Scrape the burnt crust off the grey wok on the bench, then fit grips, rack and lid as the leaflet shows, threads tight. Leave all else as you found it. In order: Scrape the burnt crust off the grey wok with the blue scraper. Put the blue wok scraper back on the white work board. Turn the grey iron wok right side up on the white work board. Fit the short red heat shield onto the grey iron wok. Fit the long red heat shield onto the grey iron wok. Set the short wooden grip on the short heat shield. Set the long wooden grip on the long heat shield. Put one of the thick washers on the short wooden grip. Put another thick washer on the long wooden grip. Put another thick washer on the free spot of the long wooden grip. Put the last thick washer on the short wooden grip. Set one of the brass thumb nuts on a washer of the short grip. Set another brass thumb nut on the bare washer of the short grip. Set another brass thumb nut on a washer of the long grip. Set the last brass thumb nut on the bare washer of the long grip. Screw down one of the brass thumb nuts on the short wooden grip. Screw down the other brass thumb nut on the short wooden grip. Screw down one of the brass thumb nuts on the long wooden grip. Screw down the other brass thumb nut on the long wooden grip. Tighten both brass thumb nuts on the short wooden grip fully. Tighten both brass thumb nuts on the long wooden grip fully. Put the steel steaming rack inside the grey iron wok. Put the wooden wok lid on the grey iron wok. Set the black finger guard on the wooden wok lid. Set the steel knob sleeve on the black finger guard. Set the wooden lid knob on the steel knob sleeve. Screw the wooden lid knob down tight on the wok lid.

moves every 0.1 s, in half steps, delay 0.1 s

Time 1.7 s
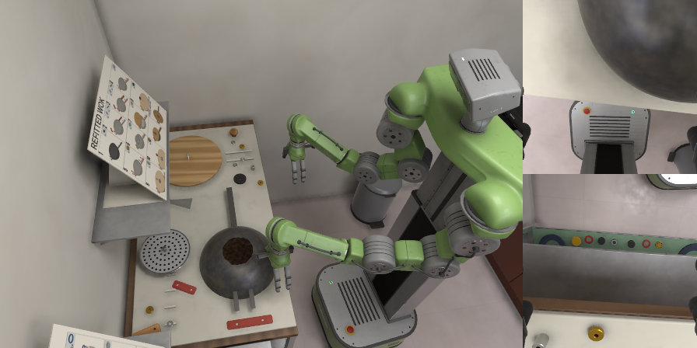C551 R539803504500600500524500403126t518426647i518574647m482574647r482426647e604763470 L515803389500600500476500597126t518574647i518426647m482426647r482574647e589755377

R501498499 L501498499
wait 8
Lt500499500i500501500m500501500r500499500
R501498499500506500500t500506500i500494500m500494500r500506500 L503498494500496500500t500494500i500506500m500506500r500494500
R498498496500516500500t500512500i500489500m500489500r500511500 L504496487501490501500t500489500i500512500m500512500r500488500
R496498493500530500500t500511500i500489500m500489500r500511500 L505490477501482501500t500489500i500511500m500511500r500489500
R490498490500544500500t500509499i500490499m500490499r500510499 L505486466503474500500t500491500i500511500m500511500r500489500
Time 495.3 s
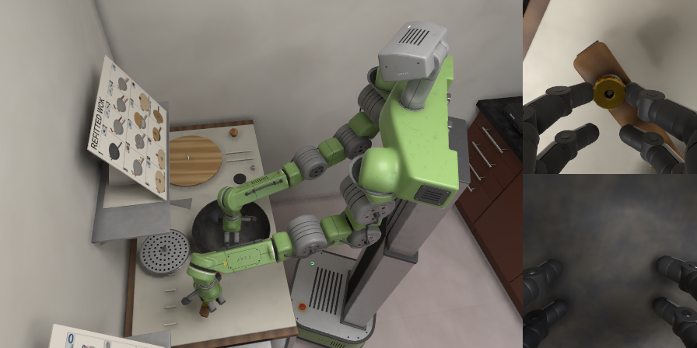C551 R474824434499600500496500400069t518457646i518543647m482543646r482457646e545747463 L458805363500600500438500578020t519517648i518481648m482485647r482515647e532733382

Lt500488495i500514494m500511495r500490495e507540501
Lt500483494i500521492m500516492r500484492e507540501
Li500522491m500514493r500486493
Lt500484494m500510496r500490496
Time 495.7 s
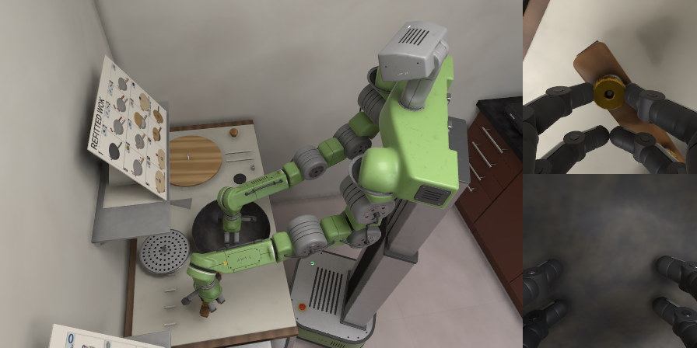C551 R474824434499600499496499400069t518457646i518543646m482543646r482457646e545747463 L458806363500600501438500578018t519516647i518482646m482494643r482506643e532733382

Lm500509496
hold
Rr500494501
hold
Ri500503501
Rr500494502
L500500500500506500500
L503500497500528500500
L504500493500554500500
L504500490499584501500
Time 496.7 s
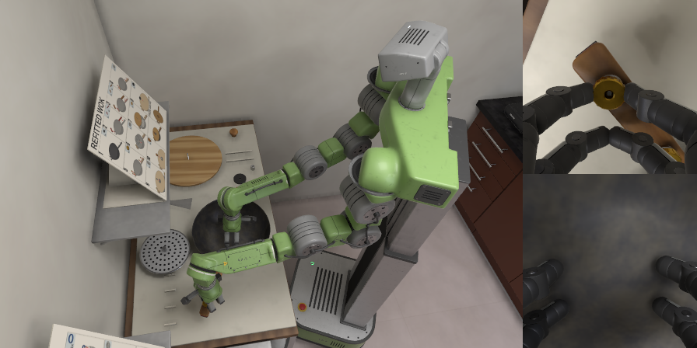C551 R474824434499600500496500400069t518457646i518543646m482543646r482457646e545747463 L458806363500600501448500586017t519516647i518482646m482494643r482506643e532734381

L502500486499604501500
L499500483500616500500
L497500483500618500500
L492500485500618500500
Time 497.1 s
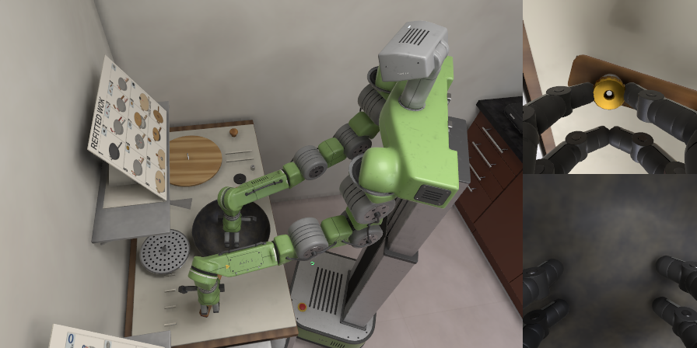C551 R474824434499600500496500400069t518457646i518543646m482543646r482457647e545747463 L459806360500600500508500600017t519516647i518482646m482494643r482506643e532736381

Ri500504501r500493501 L488500486500618500500
L486500489500618500500
L483500492500618500500
L481500496500618500500
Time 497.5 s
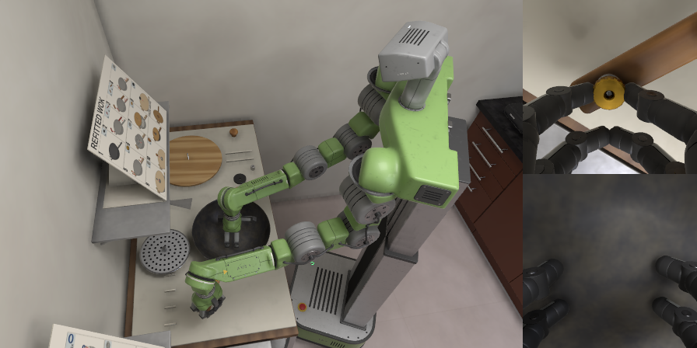C551 R474824434499600500496500400069t518457646i518543646m482543646r482457646e545747463 L457806357500600501579499561017t519516647i518482646m482494643r482506643e530739379

L482500499499618501500
L482500505499618501500
L482500508500618500500
Rr500494502 L483500512500618500500
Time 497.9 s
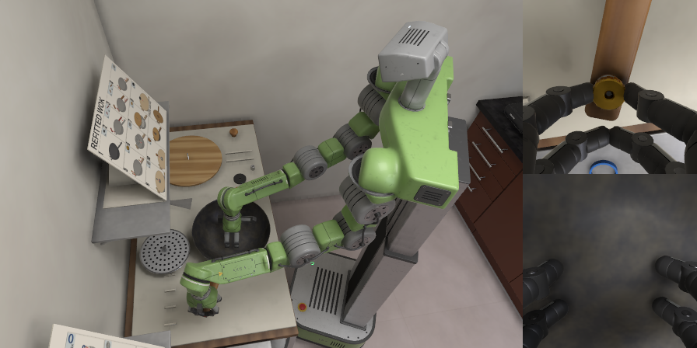C551 R474824434499600500496500400069t518457646i518543646m482543646r482457646e545747463 L453806356500600500596500473017t519516647i518482646m482494643r482506643e526742378

L486500515500618500500
Ri500505502 L489500517500618500500
L492502520501618499500
L494502521501618499500
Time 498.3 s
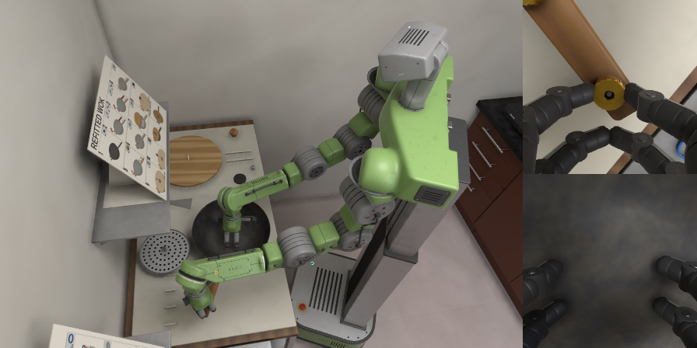C551 R474824434499600500496500400069t518457646i518542647m482543646r482457647e545747463 L450806358500600500545500410017t519516647i518482646m482494643r482506643e524744379

L498500523500618500500
Ri500505501 L504500523500618500500
L508502521500618500500
Rr500493501 L510502518501618499500
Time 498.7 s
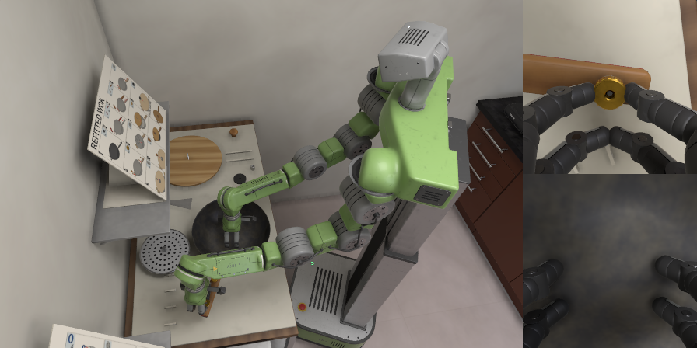C551 R474824434499600500496500400069t518457646i518543647m482543646r482457647e545747463 L450806361500600500474500404017t519516647i518483646m482494643r482506643e524747380

R510526507i500505501 L512500517501614499500t500487495i500516494m500507497r500493497
L513500512500600500500t500496498i500505498m500502499r500498499
L512500508500578500500t500501500i500499500m500499500r500501500
L509500505500544500500t500501500i500499500m500499500r500501500
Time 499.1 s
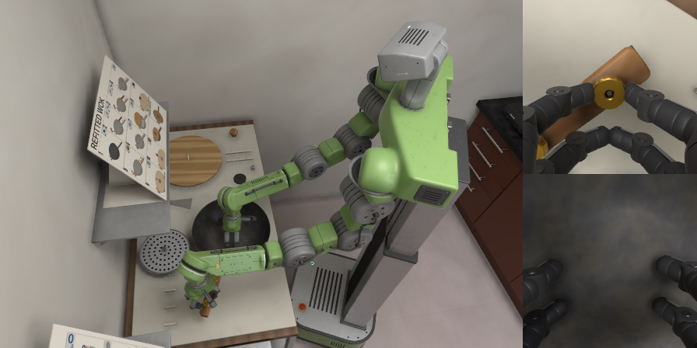C551 R474824434499600500497500400069t518457646i518543647m482543646r482457647e545747463 L452806364500600500413500450018t519516647i518482647m482494643r482506643e527751381

Ri500505500 L503500503501512499500t500501500i500498500m500498500r500502500
L497502500501474499500t500502500i500498500m500498500r500502500
R510528507 L491502497500444500500t500505500i500495500m500493501r500508501
Rr500492500 L487500493499414501500t499505499m500489502r500511502
